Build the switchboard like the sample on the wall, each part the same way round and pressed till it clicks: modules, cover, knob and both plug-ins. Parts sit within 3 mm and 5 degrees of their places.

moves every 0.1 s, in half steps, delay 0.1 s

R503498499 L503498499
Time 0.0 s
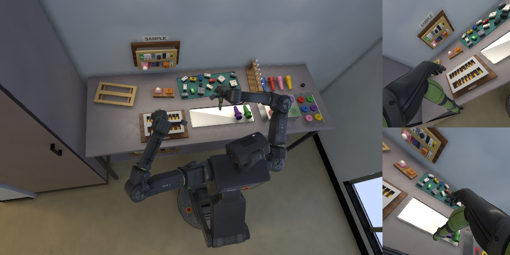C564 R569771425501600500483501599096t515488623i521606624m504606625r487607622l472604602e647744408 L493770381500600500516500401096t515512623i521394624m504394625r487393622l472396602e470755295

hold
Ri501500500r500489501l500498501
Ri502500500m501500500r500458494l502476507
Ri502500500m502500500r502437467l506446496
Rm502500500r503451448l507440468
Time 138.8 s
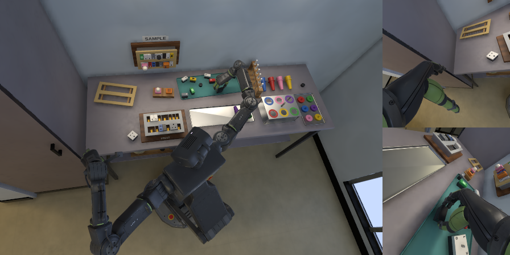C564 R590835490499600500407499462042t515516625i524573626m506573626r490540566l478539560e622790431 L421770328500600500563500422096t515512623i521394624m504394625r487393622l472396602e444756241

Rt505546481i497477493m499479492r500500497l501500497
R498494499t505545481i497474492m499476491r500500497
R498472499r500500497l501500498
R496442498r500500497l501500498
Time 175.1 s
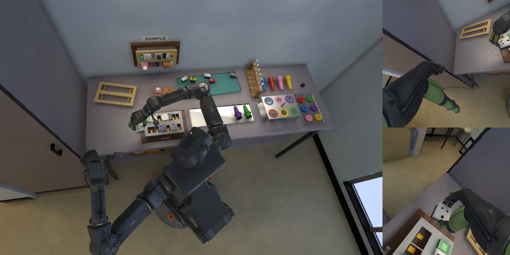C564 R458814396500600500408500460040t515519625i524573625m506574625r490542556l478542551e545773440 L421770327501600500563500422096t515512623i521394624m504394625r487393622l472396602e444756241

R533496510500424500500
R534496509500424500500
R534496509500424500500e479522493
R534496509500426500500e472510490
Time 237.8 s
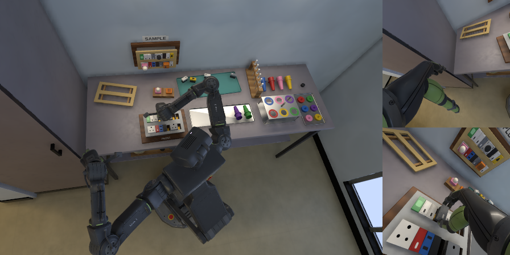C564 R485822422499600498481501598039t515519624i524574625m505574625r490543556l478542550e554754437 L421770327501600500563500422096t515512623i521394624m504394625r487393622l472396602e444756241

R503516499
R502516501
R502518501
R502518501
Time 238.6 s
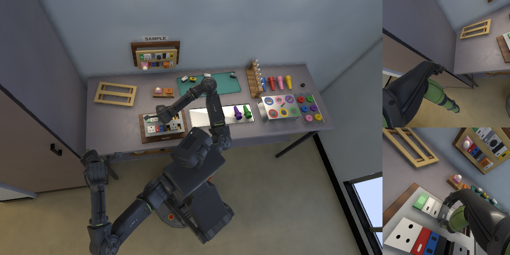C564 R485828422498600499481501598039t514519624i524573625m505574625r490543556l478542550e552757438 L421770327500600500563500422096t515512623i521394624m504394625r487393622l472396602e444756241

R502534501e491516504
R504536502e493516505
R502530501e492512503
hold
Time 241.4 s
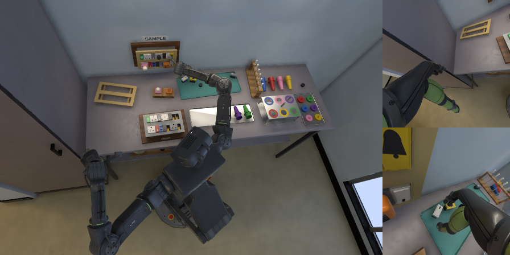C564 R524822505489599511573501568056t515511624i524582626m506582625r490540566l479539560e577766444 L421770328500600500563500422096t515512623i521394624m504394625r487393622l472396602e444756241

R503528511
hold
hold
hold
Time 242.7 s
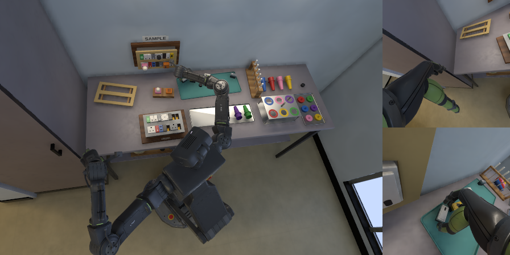C564 R526835508490599512575499566056t515511624i524582626m506582625r490540566l479539560e575773446 L421770328500600500563500422096t515512623i521394624m504394625r487393622l472396602e444756241

hold
hold
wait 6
R503498499t500512500i500488500m500488500
hold
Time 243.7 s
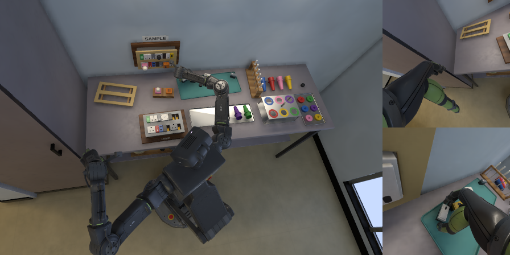C564 R525836508490599513575499566055t515512624i524581626m506581625r490540566l479539560e575773446 L421770328500600500563500422096t515512623i521394624m504394625r487393622l472396602e444756241

Rt500511500i500487500m500488500
R503498499t501508499i500495499m500497499
Rt502527493i498488496m499490495r500501498l500501498
Rt504544484i497480493m499482492r500500497l501500497
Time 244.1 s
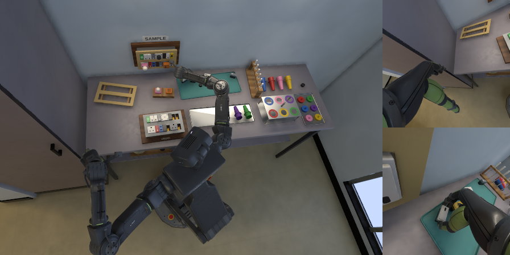C564 R526836508490599513575499566042t515516625i524573626m507573626r490540566l479539559e575773446 L421770328500600500563500422096t515512623i521394624m504394625r487393622l472396602e444756241

Rt505547480i497476492m499479491r500500497l501501497
R501494498t505547480i498474492m499476491r500500497l501501497
R501470498i498473492r500500497e499484497
R499442497500498500500r500500497l500500498e504470493
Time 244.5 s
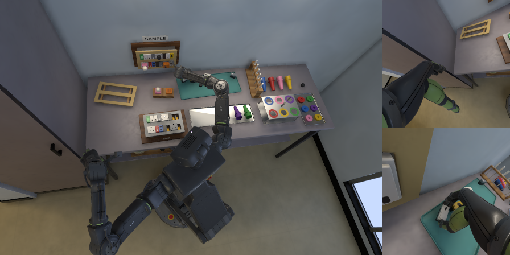C564 R526835507490599512575499566039t515519624i524573625m506574625r490540562l479540556e576773446 L421770328500600500563499422096t515512623i521394624m504394625r487393622l472396602e444756241

R499412488500486500500r500500497l500500498e522460489
R499402475500470500500e546458485
R502426458500450500500r500501498l500501498e572472483
R501458446500434500500e588492483
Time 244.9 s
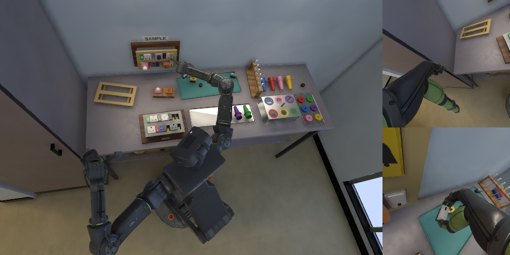C564 R525818504488599511564499577039t515519624i524573626m506574625r490540558l479540553e580765444 L421770328501600500563499422096t515512623i521394624m504394625r487393622l472396602e444756241

R501484442500426500500e593510481
R499492441500424500500r499501499l500501499e587518480
R497498440498424499500e579522478
R496496439498424499500
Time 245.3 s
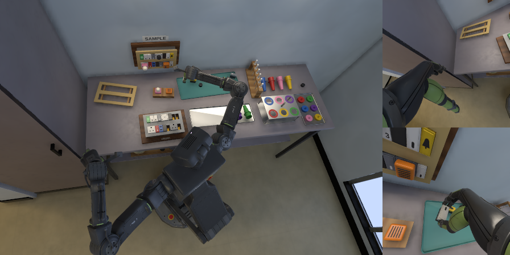C564 R525814491484599503514499599039t515519624i524573626m506574625r490541557l478542552e599766440 L421770328500600500563500422096t515512623i521394624m504394625r487393622l472396602e444756241

R496498439500424500500r500501499l500500499
R496498442499424502500
R496498442498424499500
R496498442498424499500
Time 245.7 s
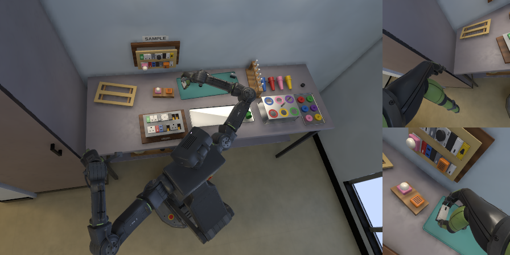C564 R524814477485599494459500591039t515519624i524573626m506574625r490542556l478542551e613772435 L421770328500600500563500422096t515512623i521394624m504394625r487393622l472396602e444756241

R495498441500424500500
R495498441500424500500e513508493
R495498441498424499500e504500497
R494498443498424499500
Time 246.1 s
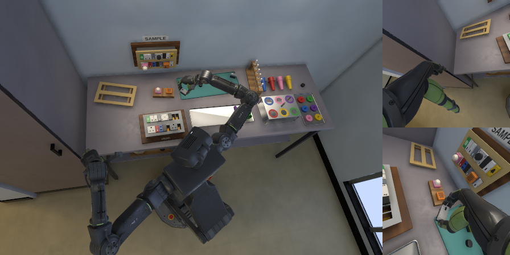C564 R523813464491599486416500554039t515519624i524573626m506574625r490542556l478542551e618776432 L421770328500600500563500422096t515512623i521394624m504394625r487393622l472396602e444756241

R493498440498424499500
R493498440500424500500
R494498438500424500500
R492498437500424500500
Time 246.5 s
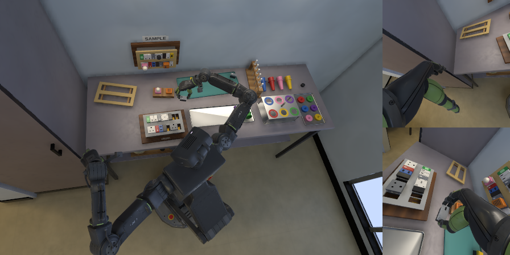C564 R522813451500599483400500501039t515519624i524573626m506574625r490542556l478542551e616776434 L421770328500600500563500422096t515512623i521394624m504394625r487393622l472396602e444756241

R492498437500422500500e458484521
R494498438498424499500e450482522
R494496438499424497500e446484522
R494498438500424500500e442488521
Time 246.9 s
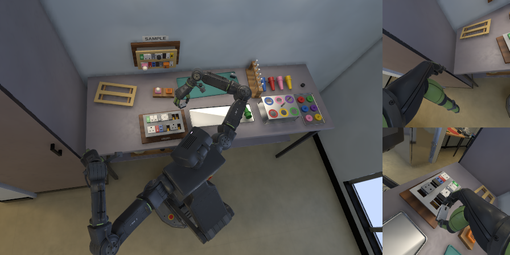C564 R521813437509598485416500446039t515519624i524573626m506574625r490542556l478542551e607773438 L421770328500600500563500422096t515512623i521394624m504394625r487393622l472396602e444756241

R494498438500424500500e438486520
R495498436500426500500
R495498436500426500500
R495498436500424500500
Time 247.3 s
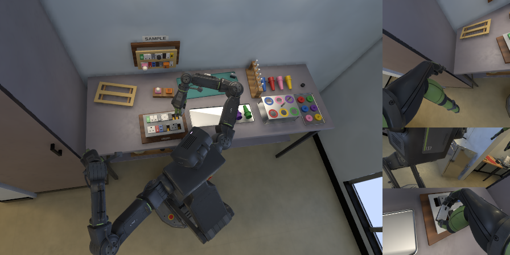C564 R520812424515599493458500409039t515519624i524573626m506574625r490542556l478542551e594771442 L421770328500600500563500422096t515512623i521394624m504394625r487393622l472396602e444756241

R495504436501426498500e426486509
R496512439501430498500e427488505
R498528456500450500500e444504505
R500540473498470499500e466514505
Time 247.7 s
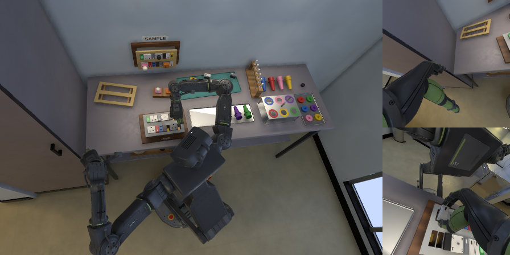C564 R519813412517599501505500400039t515519624i524573626m506574625r490542556l478542551e578768445 L421770328500600500563500422096t515512623i521394624m504394625r487393622l472396602e444756241

R503530490498486499500
R503510499500496500500
hold
hold
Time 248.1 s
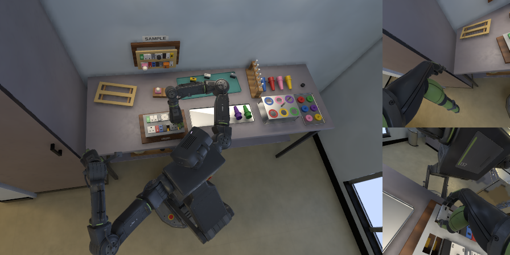C564 R519819409517598503520500402039t515519624i524573626m506574625r490542556l478542551e574770445 L421770328501600500563500422096t515512623i521394624m504394625r487393622l472396602e444756241

hold
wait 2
R501500503
hold
hold
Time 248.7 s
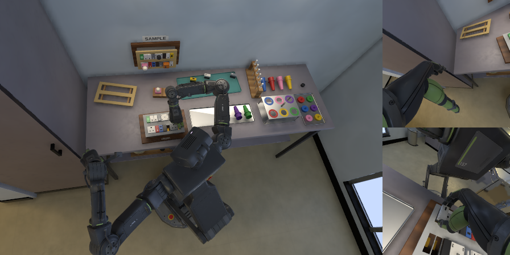C564 R519819409517598503520500402039t515519624i524573626m506574625r490542556l478542551e574770445 L421770328501600500563500422096t515512623i521394624m504394625r487393622l472396602e444756241

hold
R498504499497500501500
R495508497493500501500
hold
hold
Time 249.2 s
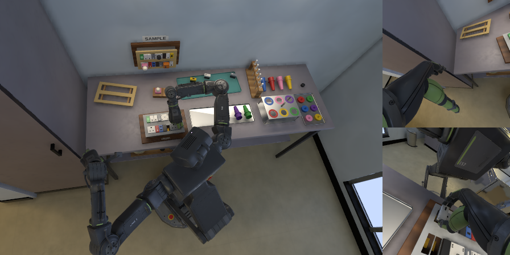C564 R518820409517599500520497402039t515519624i524573626m506574625r490542556l478542551e573772445 L421770327501600500563500422096t515512623i521394624m504394625r487393622l472396602e444756241

R500498500
R500500500t507546480m499477491r500501500
R502508501
R502516501
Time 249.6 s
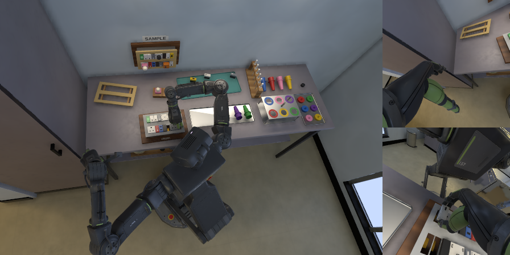C564 R517821409517599500520497402039t516519624i524573626m506574625r490543556l478542551e573772446 L421770327501600500563500422096t515512623i521394624m504394625r487393622l472396602e444756241

R503518499
R503520499
R502520501
R502520501
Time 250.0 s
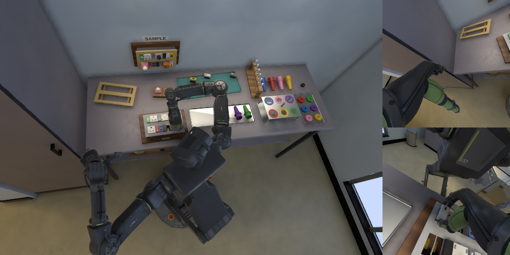C564 R517825409517599500520497402039t517519624i524574626m506573625r490543556l478542551e573774446 L421770328501600500563500422096t515512623i521394624m504394625r487393622l472396602e444756241

R502520501t504546480
R502522501
R502524501e497506501
R501526503e497506501
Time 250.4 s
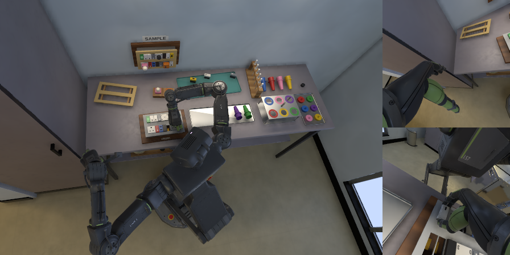C564 R517828408517599500520497402039t517519624i524573626m506573625r490543556l478542551e572776446 L421770327500600500563500422096t515512623i521394624m504394625r487393622l472396602e444756241

R503532504e497510501
R503534504
R503530504500500500500
hold
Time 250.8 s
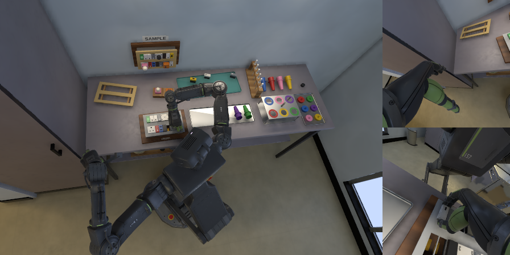C564 R517830408516599501520497402039t517518624i524573626m506573624r490543556l478542551e572776446 L421770327500600500563500422096t515512623i521394624m504394625r487393622l472396602e444756241

hold
R503514504t501526494i498487497m500488497
R502502501t499500500i500499500m500499500
R502498501t500498500i500502500m500502500
R502496501t500497500i500504500m500504500
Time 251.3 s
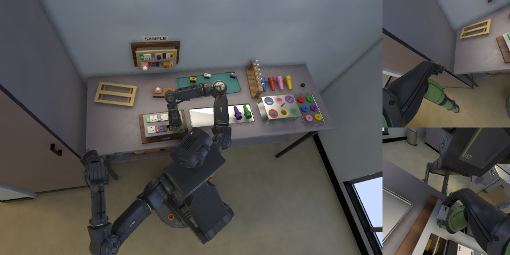C564 R517830408517599501520497402041t516517624i524573626m507573625r490543556l478542551e572776446 L421770327500600500563500422096t515512623i521394624m504394625r487393622l472396602e444756241

R502474501t500491499i500509500m500510500r500499502l500499501
R503450508500504500500t499492500i500508500m500510501r500500504l501497503
R511446540501522503500t499497500i500504500m500504501r500499504l500499504e539478495
R523456577500540504500t499502500l501499503e571486494
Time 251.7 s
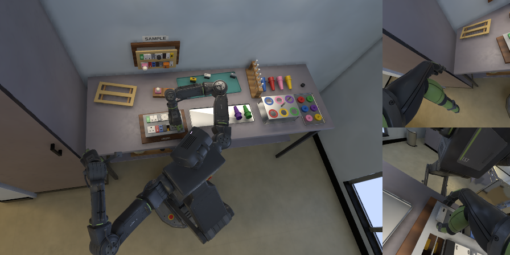C564 R517825409517599500519497402058t516509624i524582626m506582625r490543558l478540552e573774446 L421770328501600500563500422096t515512623i521394624m504394625r487393622l472396602e444756241

R532476604500554504500r500497504l501500505e585504492
R532492616500560504500r500498504e582516490
R530500619503562504500r500499505l500500504e569516489
R531502618504564505500r500500502e558512487
